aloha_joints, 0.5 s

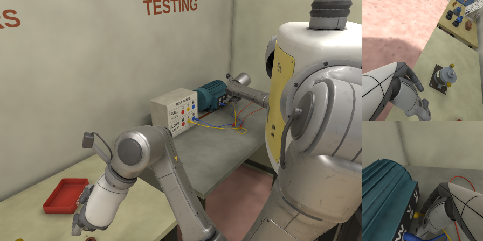R joints -16 40 39 76 18 -58 100, 251 -914 46, 58 -14 -80, -51 -83 -22, 0, tips 18 40 122, 19 62 124, 7 49 68, -11 46 60. L joints 14 2 -23 133 -20 -115 133, 542 185 225, 72 -39 -57, 1 -82 58, 9, tips 17 -33 122, 18 -69 123, 7 -47 80, -11 -44 71. Torso joints 693. Base. Camera 216 548 649, 20 -87 -45, -98 -20 -4
[0.237, 0.036, -0.397, 2.321, -0.343, -2.012, 2.327, 0.09, 0.017, -0.033, 0.122, 0.018, -0.069, 0.123, 0.007, -0.047, 0.080, -0.011, -0.044, 0.071, -0.280, 0.701, 0.688, 1.326, 0.309, -1.015, 1.744, 0.00, 0.018, 0.040, 0.122, 0.019, 0.062, 0.124, 0.007, 0.049, 0.068, -0.011, 0.046, 0.060, 0.693, 0.000, 0.000, 0.000]

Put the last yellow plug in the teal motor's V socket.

[0.239, 0.035, -0.398, 2.319, -0.343, -2.012, 2.327, 0.09, 0.017, -0.033, 0.122, 0.018, -0.069, 0.123, 0.007, -0.048, 0.079, -0.011, -0.044, 0.071, -0.253, 0.715, 0.677, 1.289, 0.305, -1.006, 1.742, 0.00, 0.022, 0.061, 0.112, 0.023, 0.043, 0.113, 0.007, 0.048, 0.068, -0.011, 0.046, 0.060, 0.693, 0.000, 0.000, 0.000]
